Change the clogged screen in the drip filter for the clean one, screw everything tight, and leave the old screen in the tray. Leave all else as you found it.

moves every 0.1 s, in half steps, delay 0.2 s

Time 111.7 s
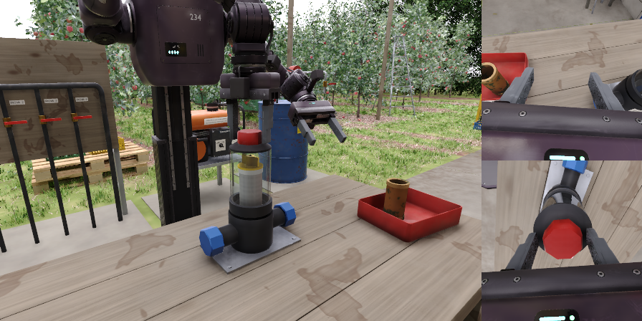C516 R503530390500600499584500445066e435429411 L552538417524556421404500471075e549507550

R496498502500502500460
hold
R497498500501500498460
R496498502500500500460
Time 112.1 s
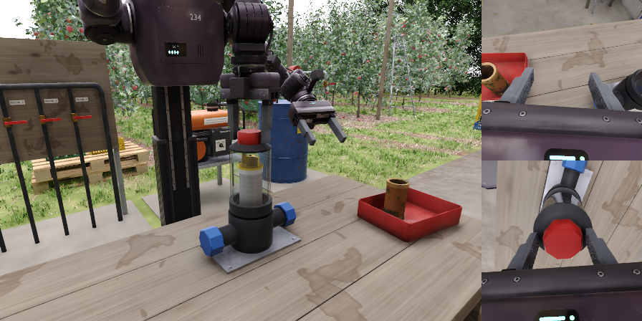C516 R503530390500600499583500445057e435429411 L552538417524556421404500471075e549507550

R495498503500500500490
R495498503500500500490
R495498503500500500490
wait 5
R495498503500544500500
R495500503500586500500
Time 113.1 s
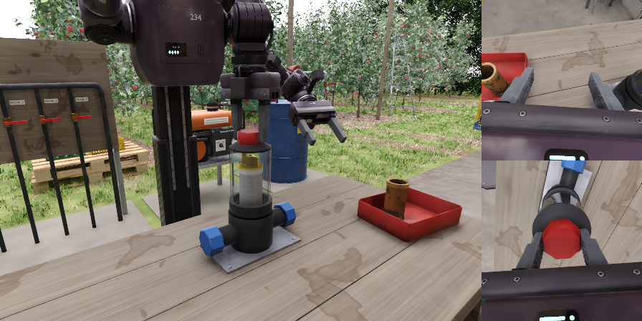C516 R503530389500600499583499445048e435429411 L552538417524556421404500471075e549507550

R495500503500600500500
R495500503500602500500
R495500503500604500500
R495500503500604500500
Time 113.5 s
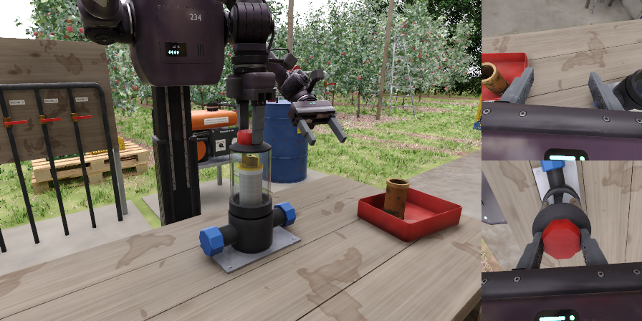C516 R503530389500600499545499411048e434433409 L552538416524556421404500471075e549507550

R495500503500602500500
R495500503500602500500e503516497
R493500505500604500500e504504501
R493500505500604500500e507506501
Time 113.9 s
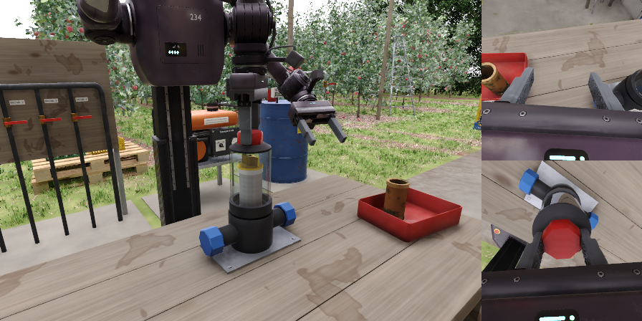C516 R503530389499600500460500408048e433439406 L552538416524556421404500471075e549507550

R495500506500602500500e504504501
R495500506500602500500e504506501
R495500506500602500500e504506501
R496500505500602500500e506502502
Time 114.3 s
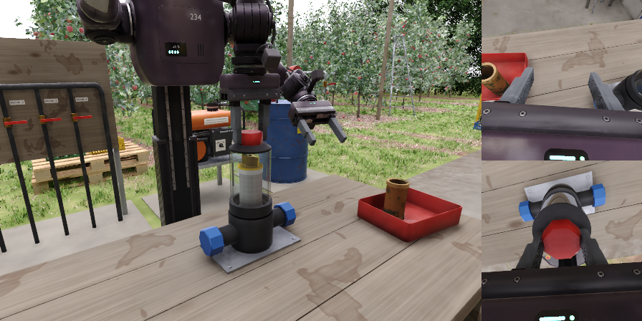C516 R503531389499600500407500464048e433439405 L552538416524556421404500471075e549507550

R496500505500602500500e503506500
R496500505500602500500e504504501
R496500505500602500500e500504500
R496500505500602500500e504504501
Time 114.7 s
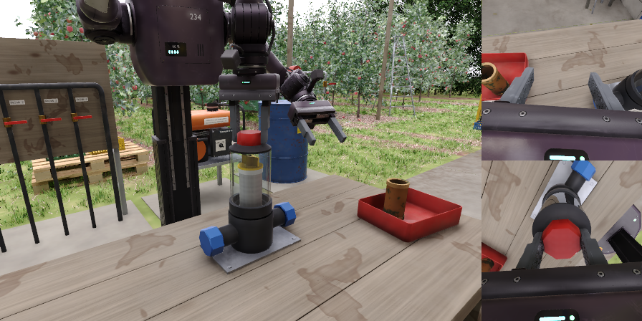C516 R503531389500600501408500540048e433440405 L552538417524556421404500471075e549507550

R496500505500604500500e504504501
R496500505500602500500e503506500
R496500505500602500500e506502502
R496500505500602500500e504504501
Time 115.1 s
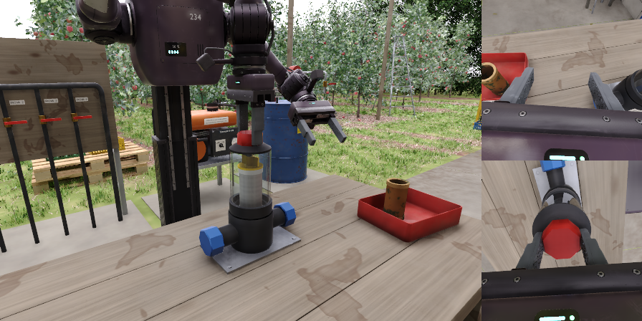C516 R503531389500600501455500589048e432440405 L552538417524556421404500471075e549507550

R496500505500602500500e504506501
R497500503500602500500e503500503
R497500503500602500500e504506501
R497500503500602500500
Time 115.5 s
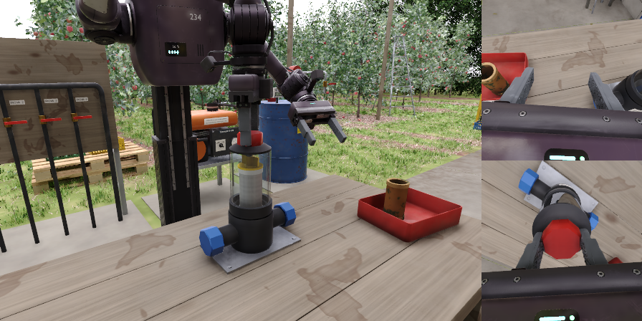C516 R503531389501600500540500592048e432440405 L552538417524556421404500471075e549507550

R497500503500602500500
R497500503500596500500e503520497
R497498503500558500500
R496498502500520500500
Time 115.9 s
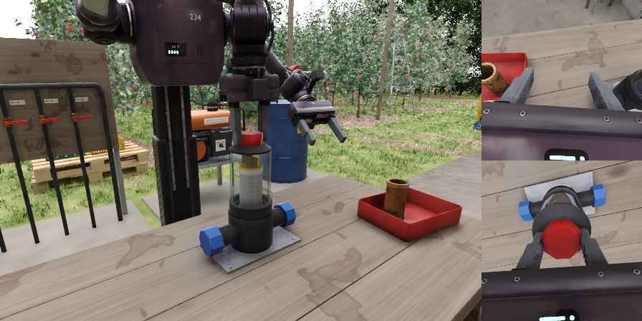C516 R503531389501600499593500537048e432444404 L552538416524556421404500471075e549507550

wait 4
R495498503
hold
hold
R495498503500500500518
hold
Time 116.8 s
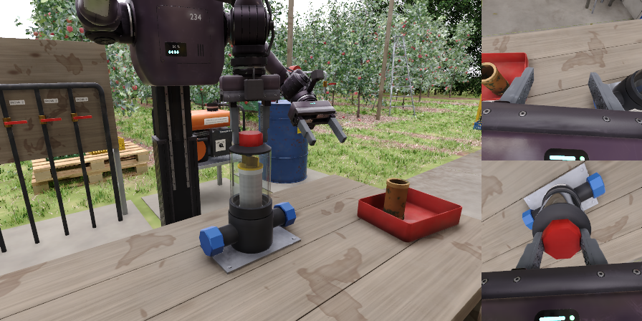C516 R503531389501600499598500521048e431444403 L552538417524556421404500471075e549507550

hold
hold
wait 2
R497498500500476500500
R499500502500434500500
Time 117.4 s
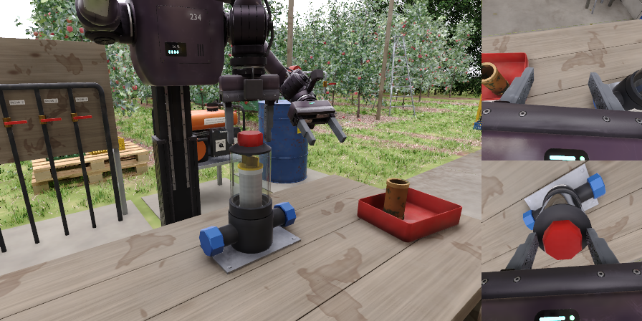C516 R503531390500600499598500521066e431444403 L552537417524556421404500471075e549507550

R497500503501406498500
R496498502501400498500e505476509
R494496501498400499500
R496498502498398499500
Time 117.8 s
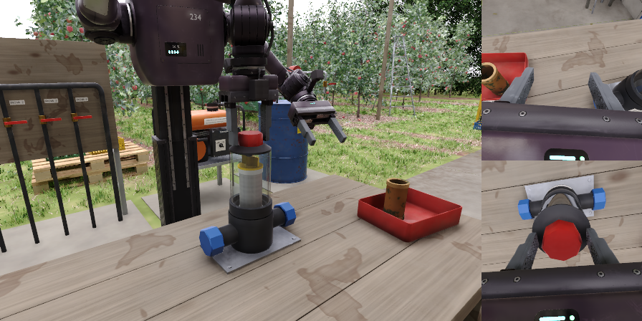C516 R503531390501600500580499560066e431442404 L552538417524556421404500471075e549507550

R496500502500398500500
R497498500500398500500e513474516
R497498500500398500500
R496498502500400500500
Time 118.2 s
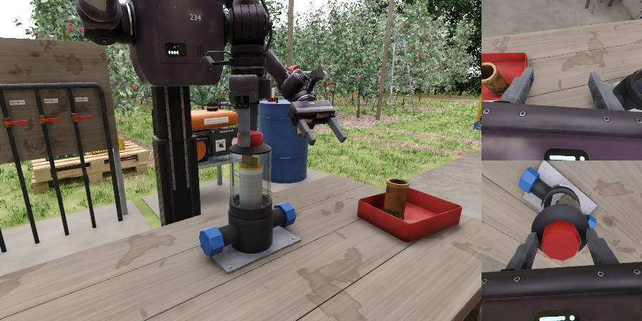C516 R503531390501600501515499599066e432437406 L552537417524556421404500471075e549507550

R496500502498398499500
R497498500498398499500e510490510
R496498502500422500500
R497498500500464500500
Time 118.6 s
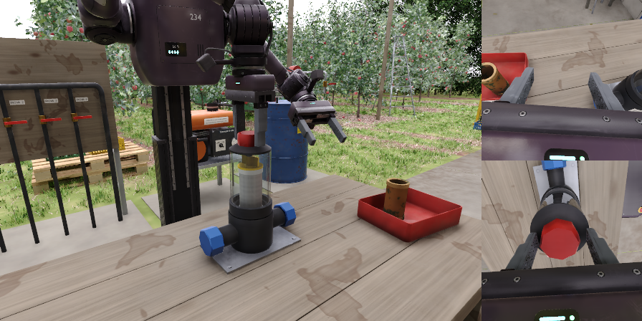C516 R503531390500600501440500580066e434431409 L552538417524556421404500471075e549507550

hold
hold
R496500502500500500460
R496500502500500500460
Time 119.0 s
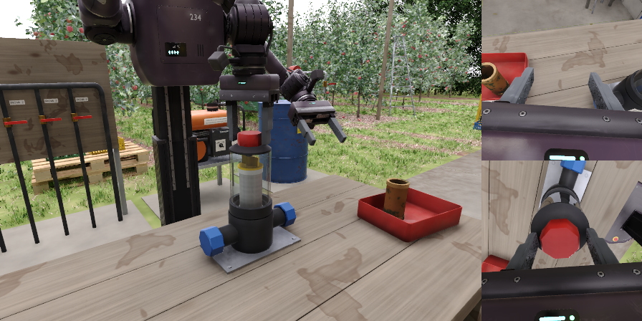C516 R503531390500600501416500554066e435430410 L552538417524556421404500471075e549507550

R497498503500500500460
hold
R497498500501500498460
R492498504500500500460
R492498504500500500490
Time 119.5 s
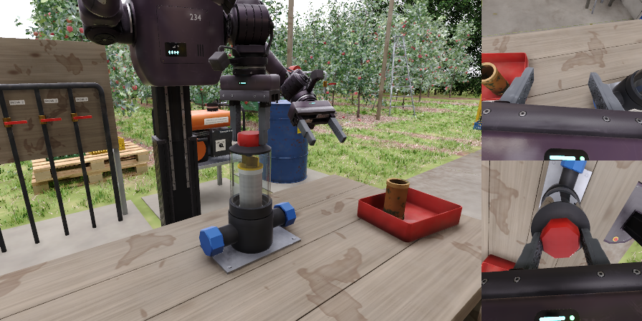C516 R503531390500600501416500554049e435430410 L552538417524556421404500470075e549507550

R492498504500500500490
R492498504500502500490
hold
hold
R492498504500500500500
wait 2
R493498502500542500500
R493500502500582500500
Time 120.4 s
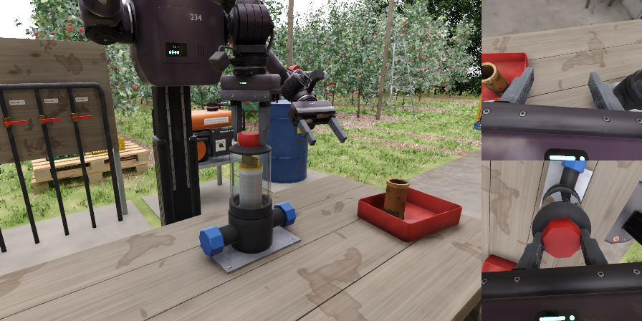C516 R503531390500600501416500554048e435430410 L552538417524556421404500471075e549507550

R492500504500596500500
R492500504500598500500
R492500504500598500500
R492500504500598500500
